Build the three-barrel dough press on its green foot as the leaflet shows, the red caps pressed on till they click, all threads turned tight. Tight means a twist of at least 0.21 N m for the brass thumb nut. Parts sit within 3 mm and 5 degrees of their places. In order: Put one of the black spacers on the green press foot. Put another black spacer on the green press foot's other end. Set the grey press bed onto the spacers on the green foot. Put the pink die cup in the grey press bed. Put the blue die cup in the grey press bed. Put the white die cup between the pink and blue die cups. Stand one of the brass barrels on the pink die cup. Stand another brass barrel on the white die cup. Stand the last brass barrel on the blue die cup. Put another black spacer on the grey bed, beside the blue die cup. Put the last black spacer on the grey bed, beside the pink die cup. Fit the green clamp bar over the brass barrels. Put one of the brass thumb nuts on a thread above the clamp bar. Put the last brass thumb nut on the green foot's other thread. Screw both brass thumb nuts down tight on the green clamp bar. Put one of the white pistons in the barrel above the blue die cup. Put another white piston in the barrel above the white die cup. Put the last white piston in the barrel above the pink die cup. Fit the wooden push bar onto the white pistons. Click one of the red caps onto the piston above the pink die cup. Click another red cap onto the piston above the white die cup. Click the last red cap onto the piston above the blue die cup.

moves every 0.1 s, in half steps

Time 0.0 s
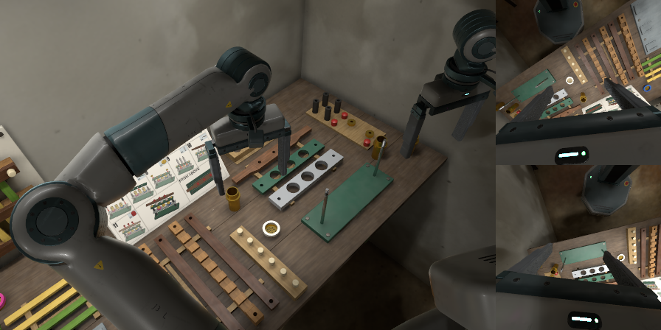C548 R593657395500600500406500467128e675604377 L492655373500600500406500466128e431602315

R500498497 L500498497
R500504497 L500504497
R500516497e497520503 L500518497e500520503
R500536497e497538503 L500536497e500540503
R500554497e498554504 L499556498e500558503
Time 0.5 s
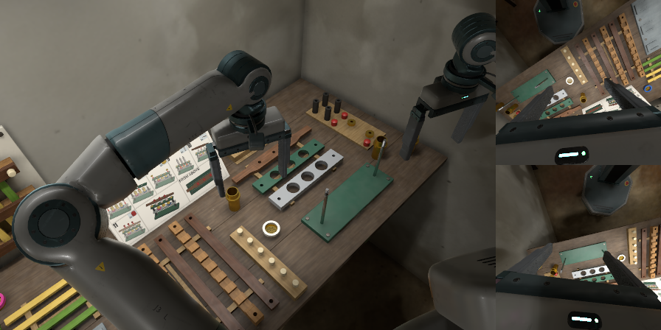C548 R594659395500600500406500467128e675607377 L492657373500600500406500466128e431604315

R499566498e498562504 L499566498e498564504
R499564498e498562504 L500564497e498564504
R500560497e498562504 L500560497e498562504
R500548497e497556503 L500548497e501556502
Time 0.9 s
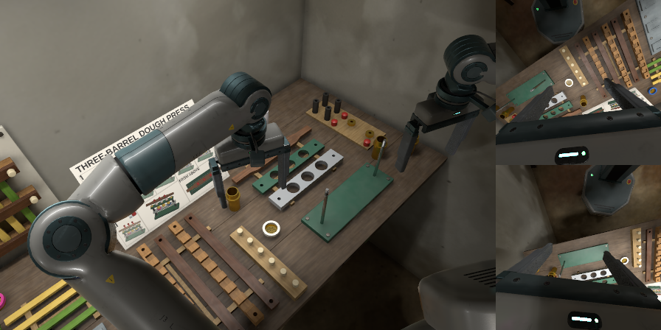C548 R594670395500600500406500467128e675616377 L492668373500600500406500466128e431614315

R500532497e496542501 L500532497e503544500
hold
hold
hold
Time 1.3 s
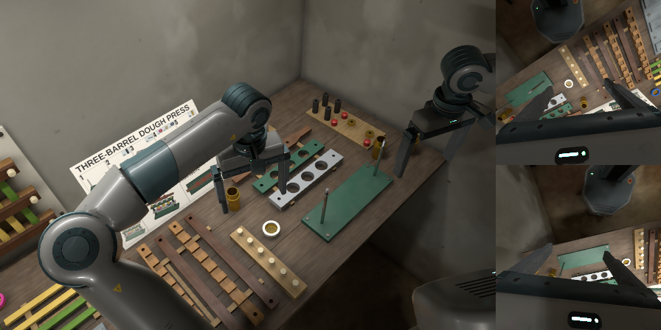C548 R594674396500600500406500467128e675621377 L492672373500600500406500466128e431619315

hold
L479506478494510500500
L455510459487522497500
L425518432479536494500
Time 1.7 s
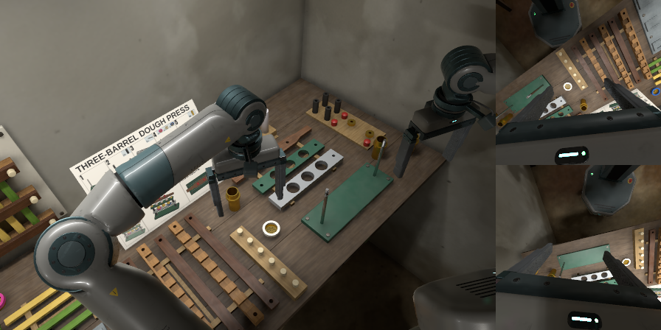C548 R594674396500600500406500467128e675621377 L489673370501600496404500473128e429620314

L408520418474544493500e441548455
L408520418475542495500e452530449
L421516428477536498500e466514453
L449510452484524500500e483504470
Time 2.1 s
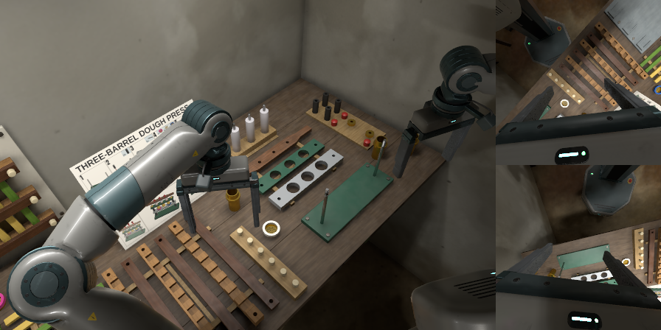C548 R593674395500600500406500467128e675621377 L474676358501599483400500495128e421626306

hold
L491500489496506501500
hold
hold
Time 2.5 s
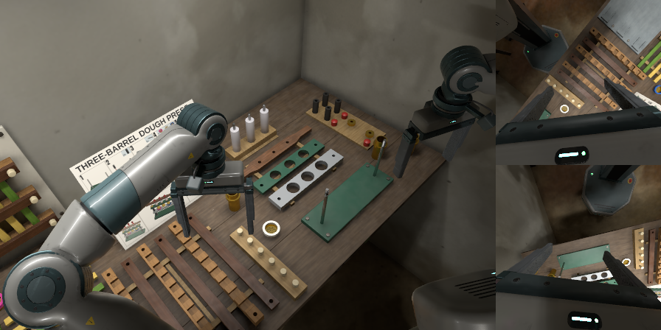C548 R594674396500600500406500467128e675622377 L472676356500598480400500499128e420626304

hold
B501497505
B506488519
B512476537
B518466552
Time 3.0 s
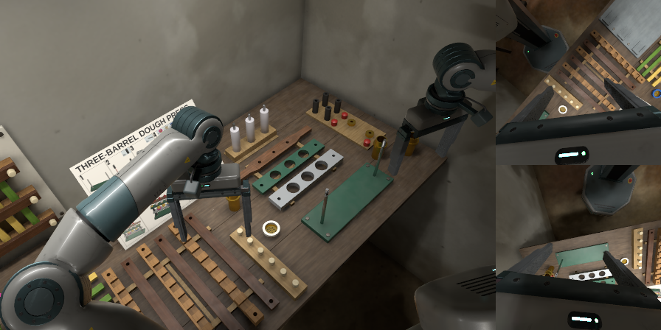C548 R590674399500600500408500462128e673621386 L471676353501598480400500493128e422626300

B520462559
B520463558
B516469549
B511479533
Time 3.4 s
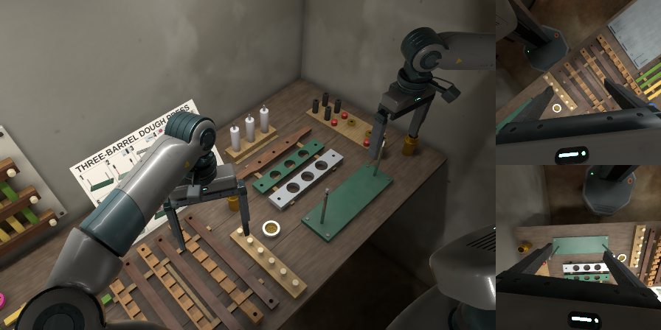C548 R580675416500600499415500447128e663622415 L470676351504598480403500477128e430626289

B504492515
hold
R498496491
hold
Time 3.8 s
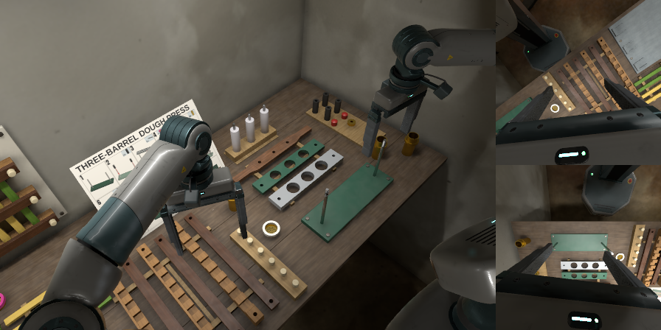C548 R577674416500600500416500445128e661621418 L469676349505598481403500475128e431626286

hold
hold
hold
hold
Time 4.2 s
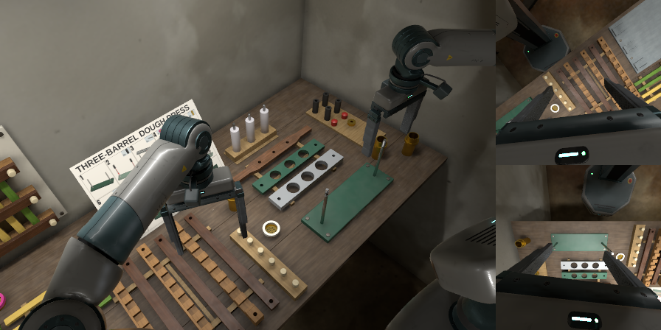C548 R577674417500600500416500445128e661621418 L469676350505598480403500475128e431626287

hold
hold
hold
R501500502500502500460
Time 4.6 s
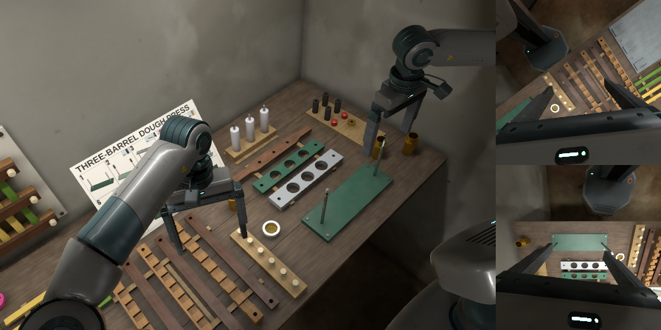C548 R577674417500600500416500445128e661621418 L469676349505598481403500475128e431626287

R499508517499514498460
R494516536496528498460
R489528561492546496460
R486538580490562498460e474514519
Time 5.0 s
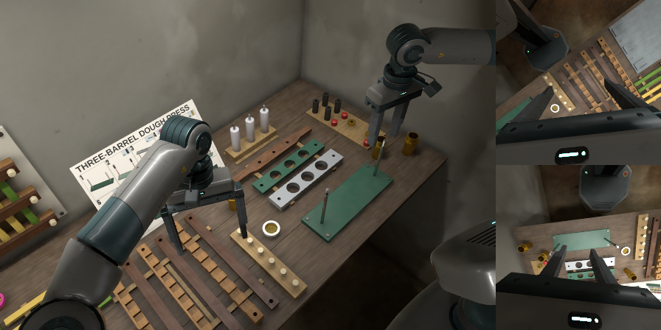C548 R576677423501600497409500459048e660623420 L469676349505598481403500475128e431626287

R483544592489572496488
R481546599490576498500
R480546600489576499500
R480546600490576501500e464522525
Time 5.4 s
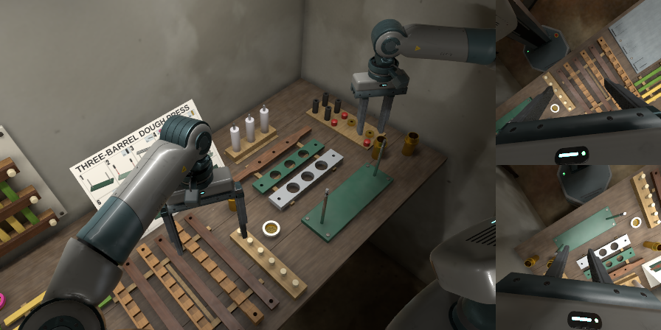C548 R573685439500599489400500500046e655626423 L469676349505598481403500475128e431626287

R478546602488576502500e465522524
R478546602490578503500e465524524
R477546603490578503500e465528524
R477546603491578505500e465530524
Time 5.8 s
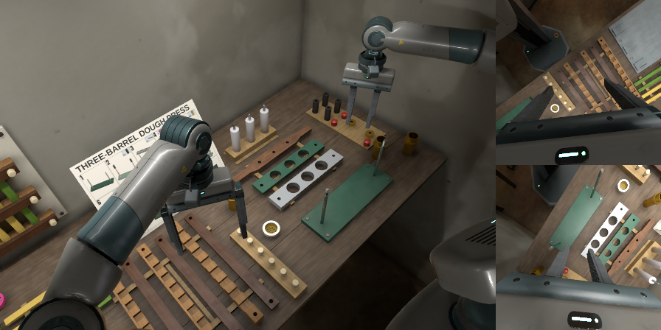C548 R569692455493598484409501541046e650630427 L469676349505598481403500475128e431626287

R475548604491578508500e465530524
R474546606492578509500
R475546607493578511500
R475546607493578511500
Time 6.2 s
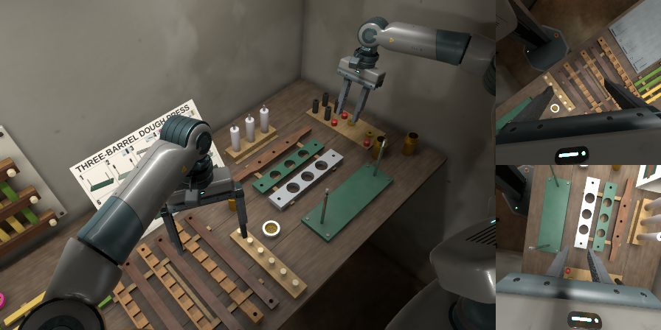C548 R565700473482597484435501576046e645634430 L469676349505598481403500475128e431626286

R473544608495578512500
R473544608496578511500
R475544610497578513500
R475544610497578513500
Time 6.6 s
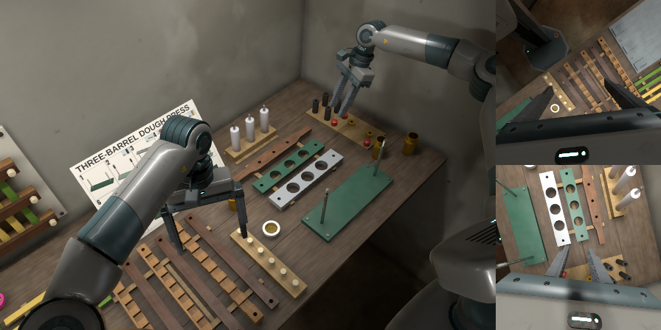C548 R561708490471595491472501596046e640640434 L469676349505598481403500475128e431626286

R475544613500578513500
R475544613502578514500
R476544614504578515500
R477546613504578515500
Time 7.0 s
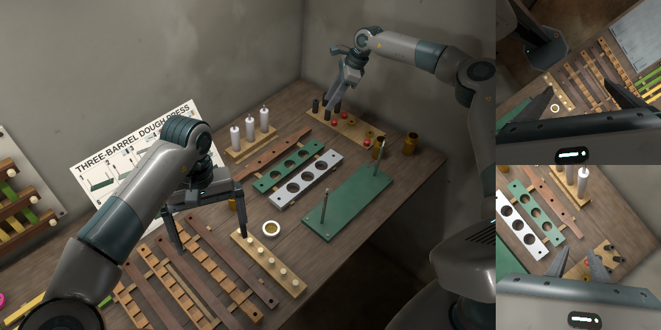C548 R557715508463593505515501599046e634647437 L469676350505598481403500475128e431626286

R477546613506578513500
R479546615507578512500
R480546613509576511500e428554514
R482548606509572511500e424562512
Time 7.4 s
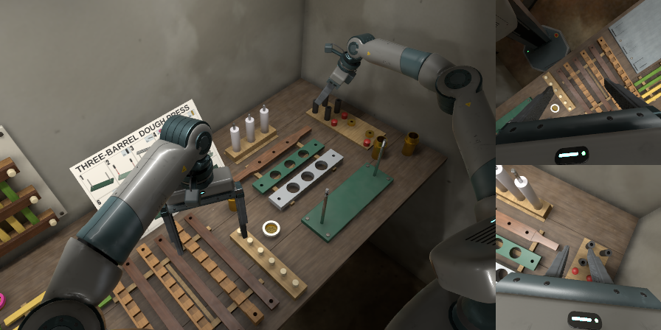C548 R554723527464590523554500584046e625653439 L469676349505598481403500475128e431626286

R485546591508560509500
R488542570508548506500
R493526542507530505500
R495512519
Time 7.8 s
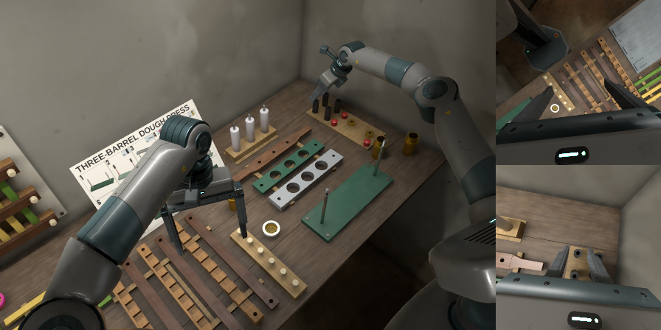C548 R552730538468588534573500568046e615661440 L469676350505598481403500475128e431626286

hold
hold
hold
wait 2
R502496496
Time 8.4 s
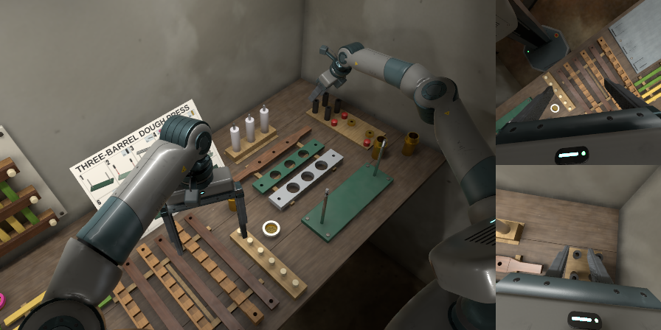C548 R552730539468588535574500567046e615662440 L469676349505598481403500475128e431626286

R502494493
hold
hold
hold
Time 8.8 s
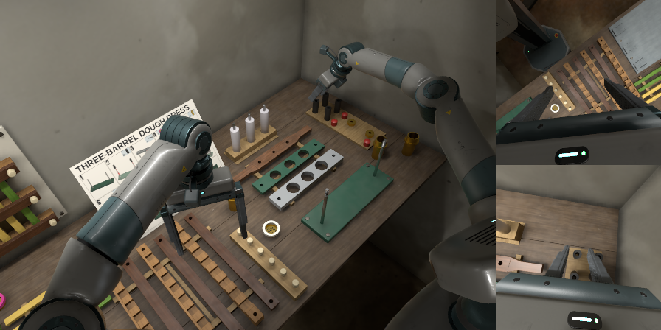C548 R552730538468588535574500567046e615661440 L469676349505598481403500475128e431626286

hold
R500520494
R500540494
R500558494
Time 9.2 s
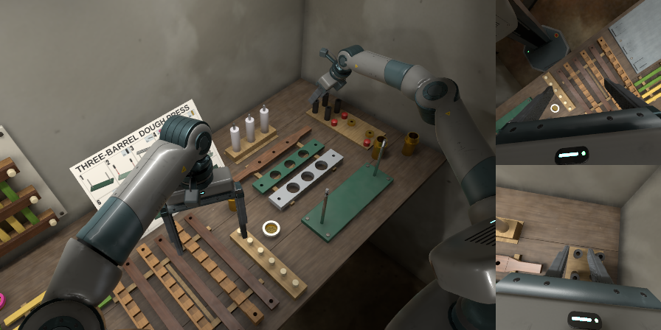C548 R552734538468588535574500567046e616662440 L469676349505598481403500475128e431626286

R500558497
R500542497
hold
hold
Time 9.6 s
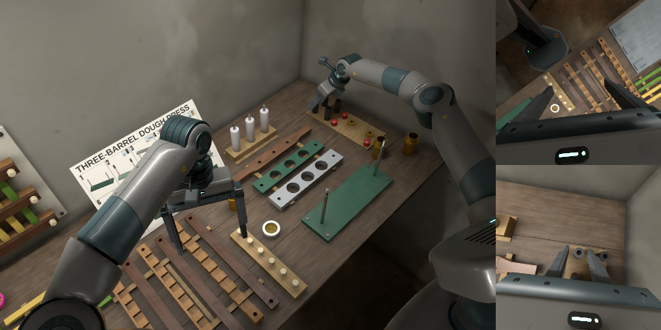C548 R552740538468588535574500567046e615666441 L469676350505598481403500475128e431626286

hold
hold
R502498496
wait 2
R502498496500502500460
R502498496500502500460
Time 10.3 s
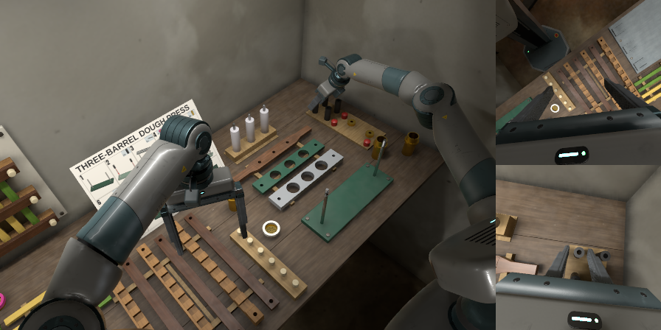C548 R552741538468588535574500567032e615667441 L469676349505598481403500475128e431626286

R500498497500500500468
R500496497
hold
R502490496
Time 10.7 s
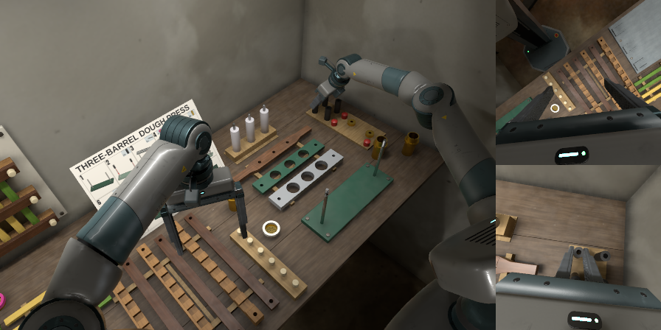C548 R552741538468588535574500567023e615667441 L469676349505598481403500475128e431626286

R502468496
R502440496
R504422489500504500500
R509416479500508500500
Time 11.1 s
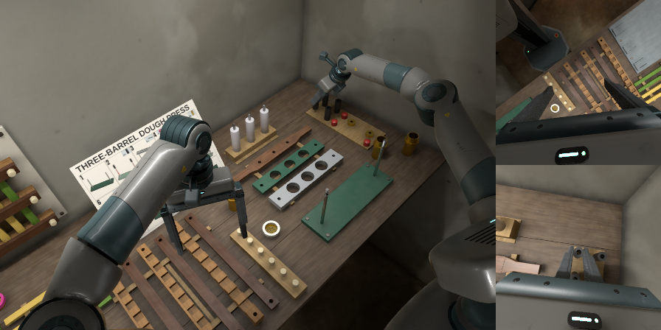C548 R552734538468588536575500567023e616663440 L469676350505598481403500475128e431626286

R521420459500518500500e555436493
R531426440500526500500e583434487
R541432416500536500500e605436482
R552436397500546500500e607440478
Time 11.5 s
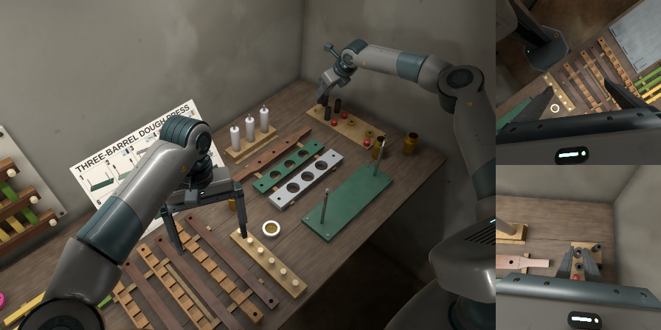C548 R556722530473588540582500557023e629651438 L469676349505598481403500475128e431626286

R557436382500552500500e605444472
R563438369498558501500e596456472
R567440363498562501500e584458469
R572442359497566500500
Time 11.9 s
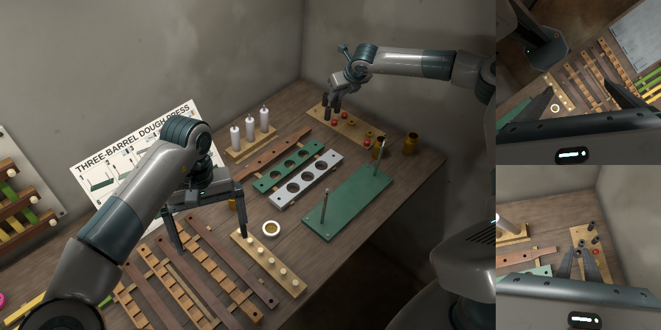C548 R565713511485588546595500530023e646643433 L469676349505598481403500475128e431626286

R572442356499566498500
R574444355499566498500
R574446352497566497500e536466475
R576446350496568498500e529472478
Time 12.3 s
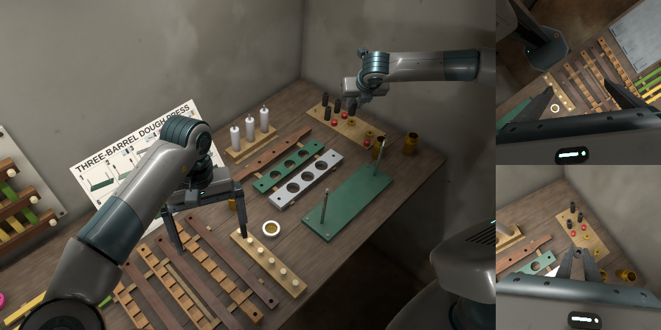C548 R577704489502587549600501495023e656635428 L469676349505598481403500475128e431626287

R576448350496568498500e519470479
R572450353497566497500e513464478
R567458363497560497500e506464479
R557470384497550497500e501470483
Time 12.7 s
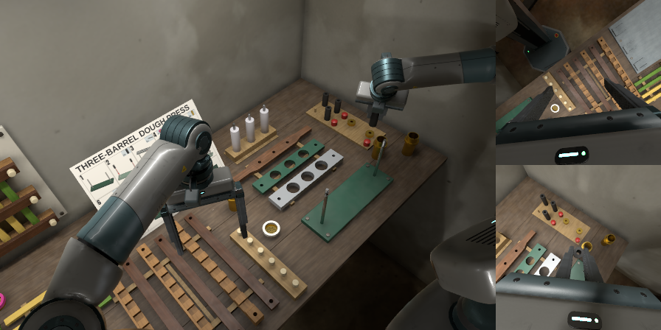C548 R588696466518588545592501460023e660631424 L469676349505598481403500475128e431626287

R543482414497538497500e498478488
R526492447
R512498474497512500500
hold
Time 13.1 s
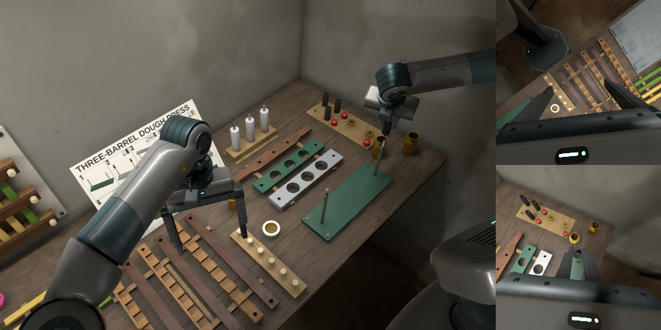C548 R593694455526588541584500446023e661628422 L469676349505598481403500475128e431626287

hold
hold
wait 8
R499498496
R498500491
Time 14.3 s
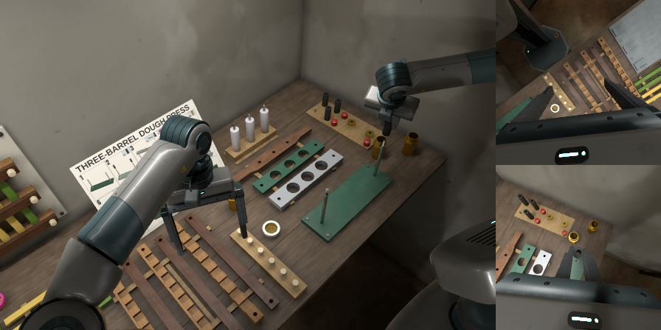C548 R593694455526588540584500445023e661628422 L469676349505598481403500475128e431626287

R497500487
R497500484
R497500484
R497500484
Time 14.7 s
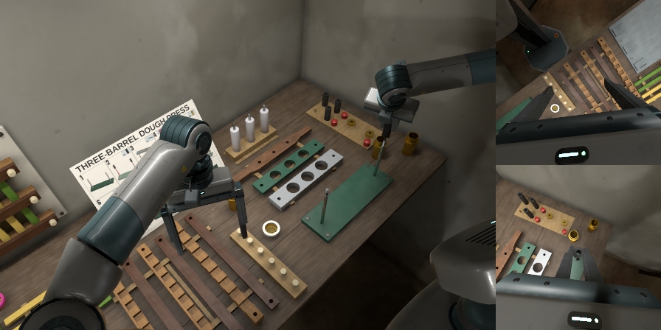C548 R593695453526588540584500445023e660628422 L469676349505598481403500475128e431626287

R497500484
R496500483
R497500484
R497504487
